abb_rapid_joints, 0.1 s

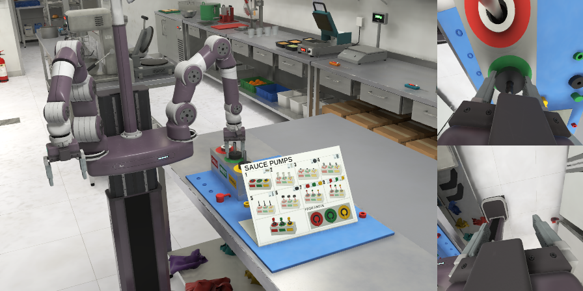R joints 22 3 13 110 0 53 -22, 359 -311 345, 0 0 -100, 0 -100 0, 94. L joints 96 16 28 129 -1 6 63, 36 436 153, 0 1 -100, 39 92 1, 58. Torso joints 880. Base. Camera 1901 -416 1023, -86 36 -37, 40 92 -4
T_ROB_R: MoveAbsJ [22.4,3.0,13.3,110.5,0.0,53.3,-22.4], vmax, fine, tool0;
T_ROB_R: g_MoveTo 94.0;
T_ROB_L: MoveAbsJ [95.5,16.4,28.4,128.8,-1.3,5.9,62.6], vmax, fine, tool0;
T_ROB_L: g_MoveTo 57.6;
Set_torso [880.2];
Set_base [0.0,0.0,0.0];

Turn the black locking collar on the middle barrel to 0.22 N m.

T_ROB_L: MoveAbsJ [95.7,16.7,27.9,129.0,0.3,6.0,38.3], vmax, fine, tool0;
T_ROB_L: g_MoveTo 47.6;
